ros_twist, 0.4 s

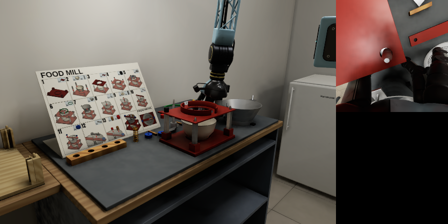R 526 -268 45, 9 1 -100, 75 -66 6, 12, tips 0 -20 175, 30 110 169, 0 15 178, -30 110 168. Base. Camera 175 722 393, 47 -83 -29, -87 -50 0

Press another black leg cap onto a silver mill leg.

twist: {linear: {x: 0.024, y: -0.054, z: 0.099}, angular: {x: 0.00, y: 0.00, z: 0.00}}
gripper: {position: 0.000}
thumb: {thumb_x: 0.000, thumb_y: 0.000, thumb_z: 0.000}
index: {index_x: 0.000, index_y: -0.019, index_z: 0.011}
middle: {middle_x: 0.000, middle_y: 0.000, middle_z: 0.000}
ring: {ring_x: 0.000, ring_y: -0.023, ring_z: 0.010}
cmd_vel: {linear: {x: 0.000, y: 0.000}, angular: {z: 0.000}}
